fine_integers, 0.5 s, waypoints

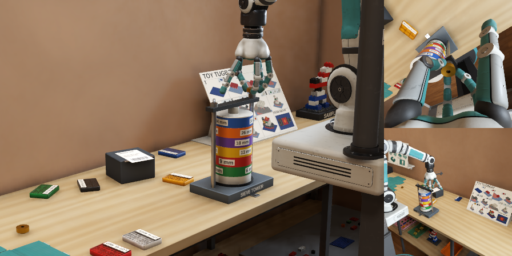R 450 -92 294, 0 0 -100, -100 0 0, 28, tips 0 -19 147, 94 -31 144, 13 19 147, -15 18 147, -96 -31 142. Base. Camera -659 1411 646, 65 -72 -25, -74 -67 0
45009,-9209,29441,-22159,22255,58,2808,0,-1919,14705,9436,-3055,14367,1305,1908,14650,-1512,1840,14693,-9606,-3108,14241,0,0,0

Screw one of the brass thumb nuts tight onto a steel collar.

45045,-9181,29404,-28167,13782,37,4208,0,-2942,14578,10490,-3364,13630,1701,2409,14598,-1825,2467,14579,-10596,-3402,13542,102,-48,-5
